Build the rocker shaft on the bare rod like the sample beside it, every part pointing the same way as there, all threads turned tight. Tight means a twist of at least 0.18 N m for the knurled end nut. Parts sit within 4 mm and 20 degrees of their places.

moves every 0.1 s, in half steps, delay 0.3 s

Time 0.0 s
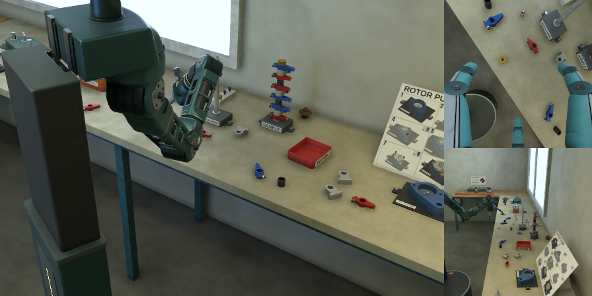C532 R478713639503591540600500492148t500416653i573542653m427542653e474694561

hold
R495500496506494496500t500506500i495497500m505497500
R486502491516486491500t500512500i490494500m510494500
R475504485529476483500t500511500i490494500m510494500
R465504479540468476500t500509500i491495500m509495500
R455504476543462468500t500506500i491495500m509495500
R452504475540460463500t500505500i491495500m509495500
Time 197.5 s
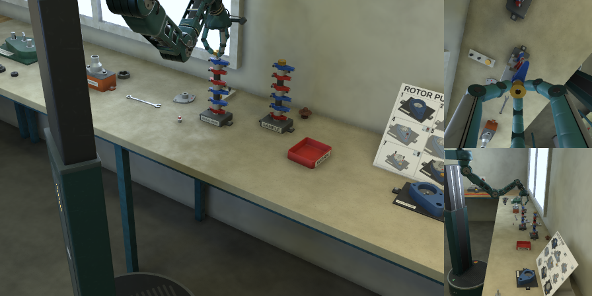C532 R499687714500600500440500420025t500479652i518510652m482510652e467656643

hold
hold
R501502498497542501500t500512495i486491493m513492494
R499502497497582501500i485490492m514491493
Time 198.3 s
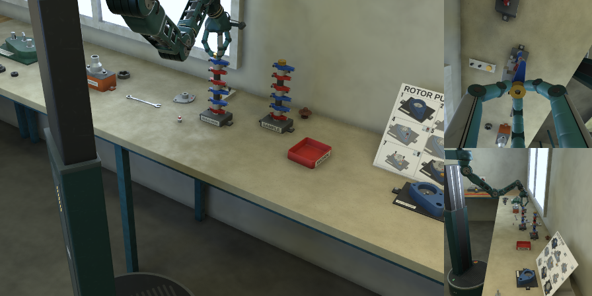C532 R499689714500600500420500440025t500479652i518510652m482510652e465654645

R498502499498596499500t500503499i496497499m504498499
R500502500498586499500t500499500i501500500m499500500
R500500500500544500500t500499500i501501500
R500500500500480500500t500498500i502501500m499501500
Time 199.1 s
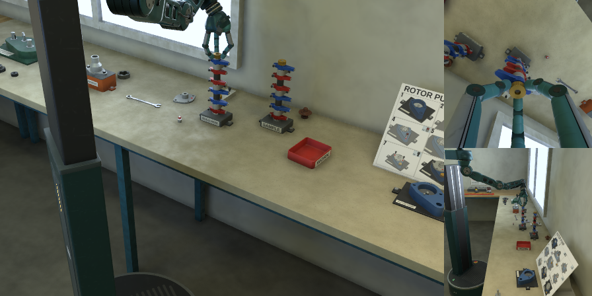C532 R499690714500600500407500538029t500477652i519511652m481511652e465637657

R501500498500394500500t500502500
R503500499500396500500
R503500499500404500500t500503500i498499500m502499500
R503500499503442499500t500505500i496498500m504498500
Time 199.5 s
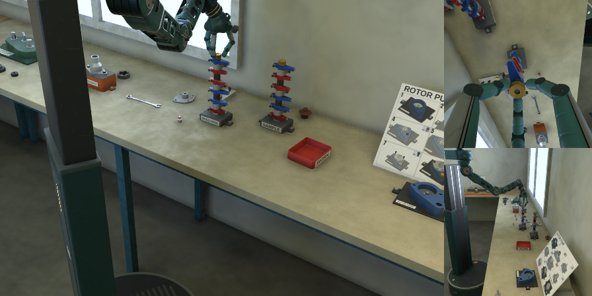C532 R498690714500600500405500467034t500474652i522512652m479512652e464651648

R500500500502478501500t500505500
Rt500505500i496498500m504498500
Rt500502499i499499499m501499499
Rt500506497i492496496m507496496
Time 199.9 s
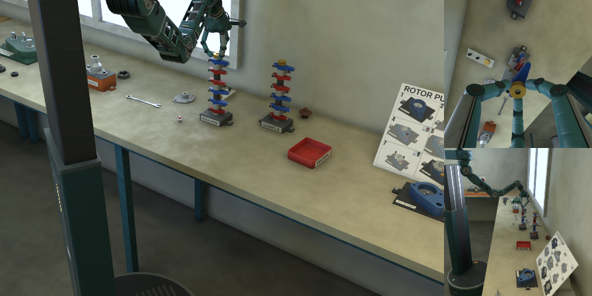C532 R499689714500600500443500418029t500478652i520511652m480511652e467656642

Rt500511495i486492493m513492493
Rt500514493i483490491m516491491
R500500500500510500500t500513494i484491492m516491492
R499500497500548500500
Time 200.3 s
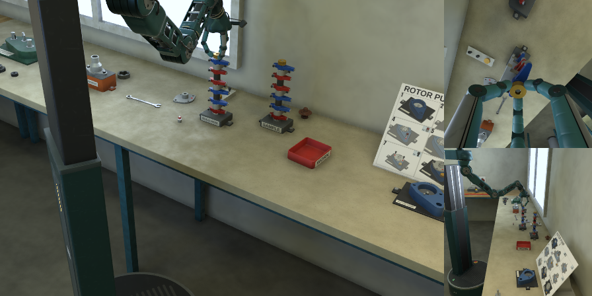C532 R499690714500600500444500417025t500479652i518510652m482510652e467656642

R499500497498584499500
R498500499498602499500
R498500499500606500500
R498500499500608500500
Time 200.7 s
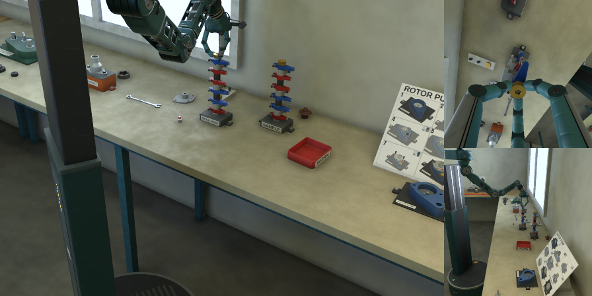C532 R499690714500600501427500432024t500480652i517510652m483510652e466656643

R500498500498604499500t500509496i489494495m511494495
R500498500498596499500t500503499i497498499m503498499
R500498500498586499500t500499500i501500500m499500500
R500500500500546500500t500499500i501501500
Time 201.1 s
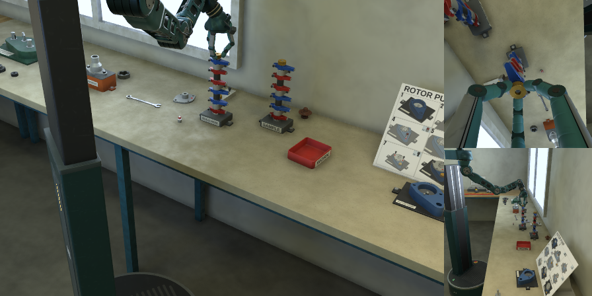C532 R499690714499600501400499501024t500480652i517510652m483510652e464648651

R500500500500480500500t500498500i501501500m499501500
R499500497500430500500t500498500i502501500m498501500
R499500497500406500500t500495500i504503500m495503500
R501500498501396498500t500499500i501501500m499501500
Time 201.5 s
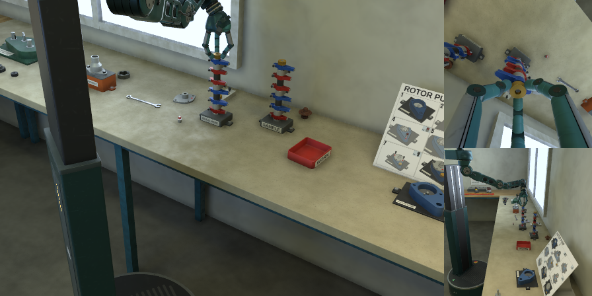C532 R499690714500600500410499544028t500478652i519511652m481511652e465634659

R503500499501394498500
R501500498500394500500
R501500498500396500500
R503500499502404501500t500503500i497499500m502499500
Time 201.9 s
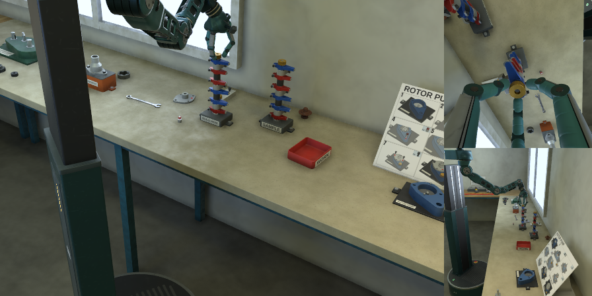C532 R499690714500600500403500476034t500474653i522513652m478513652e464648650

R503500499502442501500t500505500i496498500m504498500
R502500501500478500500t500505500i496498500
Rt500501500i496498500m499500500
Rt500504498i496498498m504498498
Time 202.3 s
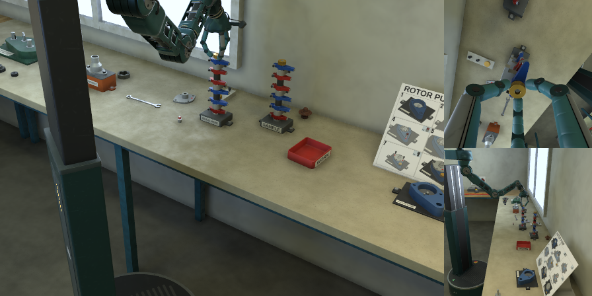C532 R499689714500600500441500419030t500477653i520512652m480512652e466656643

Rt500509496i490494495m511494495
Rt500510495i488493493m513493494
Ri489494494
R498500499500510500500t500509496
R498500499500548500500
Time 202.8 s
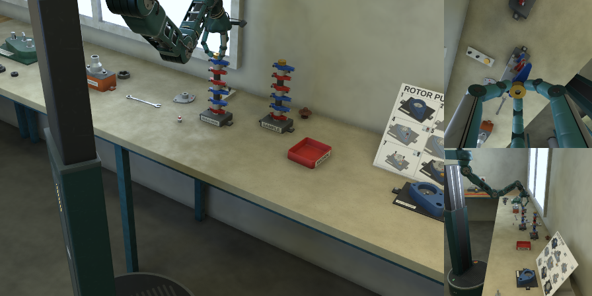C532 R499690714500600500444500417026t500479653i518510652m481511652e467656642

R498500499500584500500m511494495
R498500499500602500500t500510496i489494494
R498500499500606500500t500511496i487493494m513492494
R498500499500608500500t500512495i485492493m515491493
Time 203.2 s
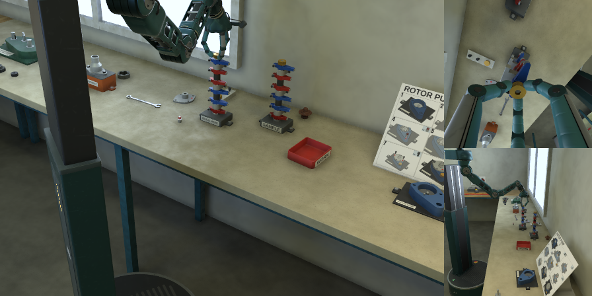C532 R499690714500600500433500426025t500479652i518510652m482511652e466656643

R498498499498606499500t500509496i489494495m511493495
R500498500498596499500t500503499i497498499m503498499
R499500502498586499500t500499500i501500500m499500500
R500500500500546500500t500498500i501501500m499501500
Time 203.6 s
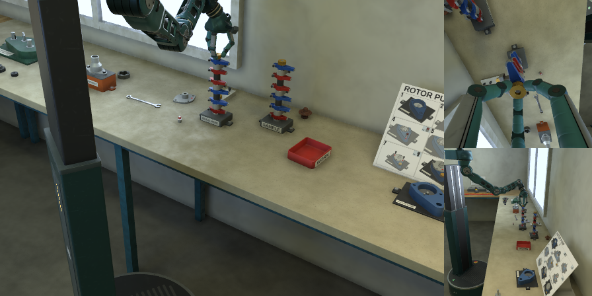C532 R499690714499600501400499491025t500480652i517510652m482510652e464648650

R500500500500478500500t500498500i501501500m498501500
R500500500500428500500t500498499i502501499m498501499
R499500497500406500500t500496500i504502500m496502500
R501500498500398500500t500499500i501501500m499500500
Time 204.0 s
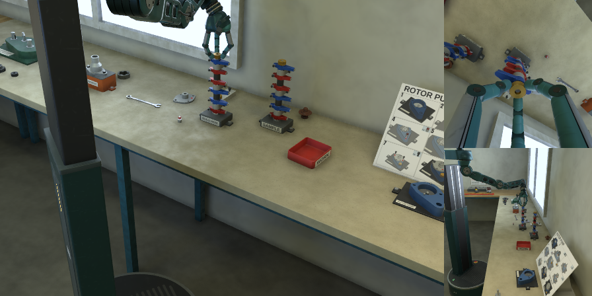C532 R499690714500600500411500546028t500477653i519511652m481511652e465634659

R501500498501396498500
R503500499501394498500
R503500499500394500500
R503500499500404500500t500503500i498499500m502499500
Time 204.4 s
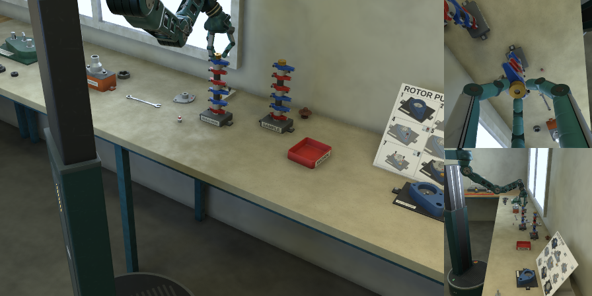C532 R498690714499600500401499486034t500474652i522513652m478513652e464648650

R503500499502442501500t500504500i497498500m503498500
Rt500504500i496498500
R498500499500498500500t500505500i496498500m503498500
Rt500501500i499499500m501499500
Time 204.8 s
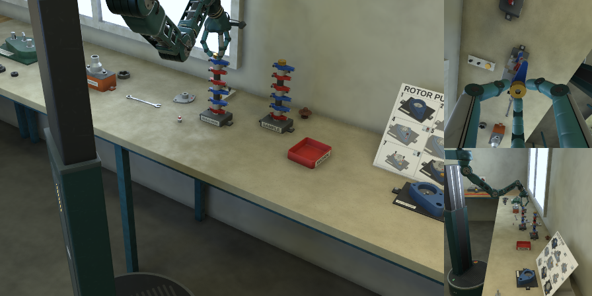C532 R499690714500600500437500423032t500476652i521512652m479512652e466656643

Rt500506497i493496496m507496496
Rt500510495i487493493m513493494
Rt500509496i489494494m511494495
R500500500500510500500
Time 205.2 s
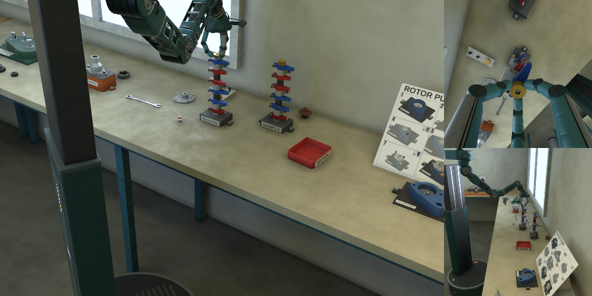C532 R499689714500600500444501417027t500479653i519511653m481511653e467656642

R498500499500546500500
R498500499499584502500t500509496i489494495
R498500499500602500500t500510496m511493495
R498500499498606499500t500511495i487492494m513492494
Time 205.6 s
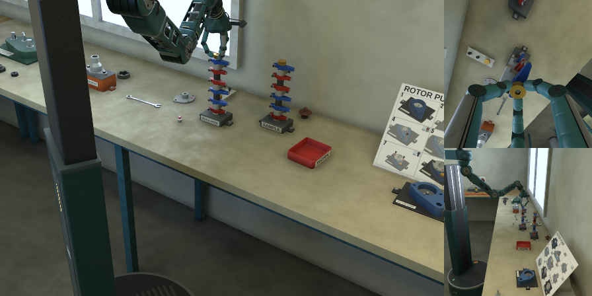C532 R499690714500600500442500419025t500479652i518510652m482510652e467656642

R498500499498606499500t500512494i486491492m514492492
R500500500500604500500t500509496i490494495m510494495
R500498500500596500500t500502499i497498499m503498499
R500498500498586499500t500499500i501500500m499500500
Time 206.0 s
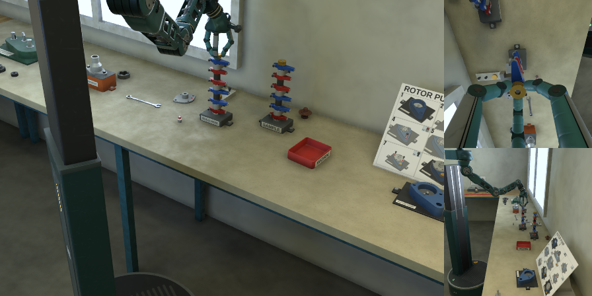C532 R499690714500600500404500472025t500479652i517510652m482510652e464651648

R500500500498546499500t500499500i501501500m499501500
R500500500500480500500t500498500i502501500m498501500
R500500500500428500500t500498500i502501500m498501500
R499500497500406500500t500495500i504502500m496502500
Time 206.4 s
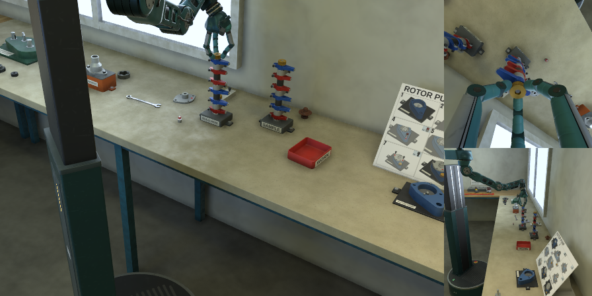C532 R499690714500600500409500541026t500478652i518511652m481511652e465636658

R499500497500398500500t500499500i501500500m499500500
R501500498500396500500
R503500499501394498500
R503500499502394501500
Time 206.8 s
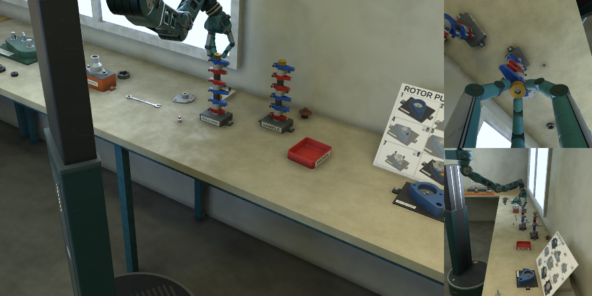C532 R499690714499600500400499505032t500475652i521512652m479512652e464645653

R503500499502404501500
R503500499501442498500
hold
Ri501500500
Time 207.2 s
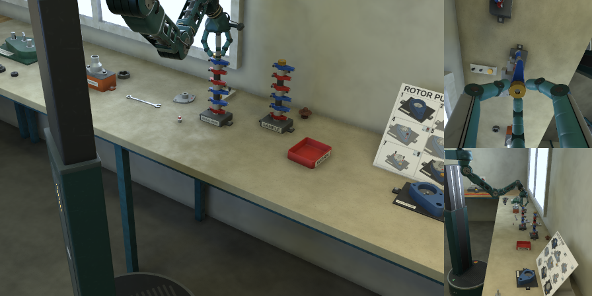C532 R498690714500600500425500434032t500475652i521512652m479512652e465655644

R500500500499500502500
R500500500
hold
Rt500503500i498499500m502499500
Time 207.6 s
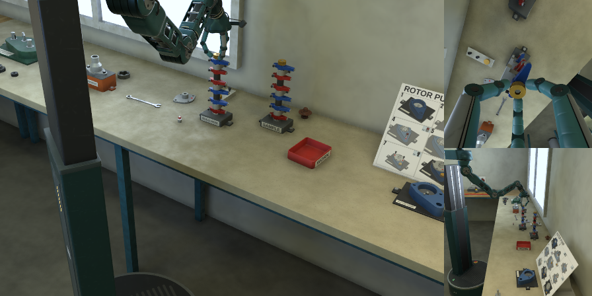C532 R499690714501600500444501417032t500475652i521512652m479512652e467657642

Rt500504500i497498500m503498500
Rt500504500
Rt500499500i496498500m503498500
Rt500499500i496498500m499501500
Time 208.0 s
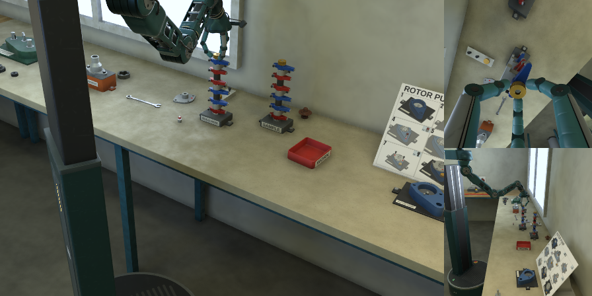C532 R499690714500600500444500417032t500476652i521512652m479512652e467656642

Rt500503499i497498499m502499499
Rt500509497i492495496m508495496
Rm509495496
R500500500500510500500t500509497i491495495m510494496
R498500499500546500500i490494495
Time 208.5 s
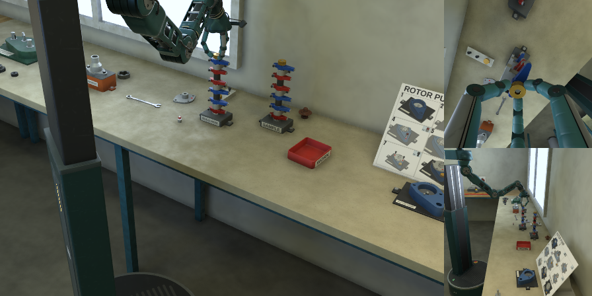C532 R499690714500600500444500417027t500478652i518510652m481511652e467656642

R498500499500584500500
R500500500500602500500t500509496m510494495
R500500500500606500500t500510495i489494494m512494494
R500500500498606499500t500511495i487493493m514493493
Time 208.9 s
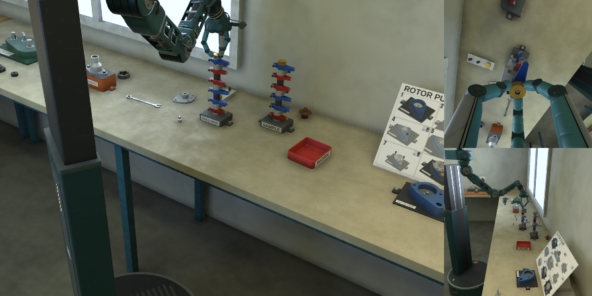C532 R499690714500600500427500431025t500479652i517510652m482510652e466656643

R500500500498604499500t500508496i490494495m510494495
R500498500500596500500t500502499i497498499m503498499
R500498500500586500500t500499500i501500500m499500500
R500498500500544500500t500499500i501501500m499501500
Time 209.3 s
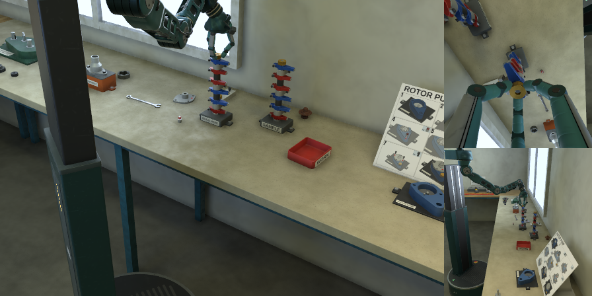C532 R499690714499600500400499501024t500479652i517510652m482510652e464648651

R500500500500478500500t500498500i502501500m498501500
R500502500500428500500t500498500i502501500m498501500
R499500497501406498500t500495500i505503500m496502500
R501500498501398498500t500499500i501501500m499500500
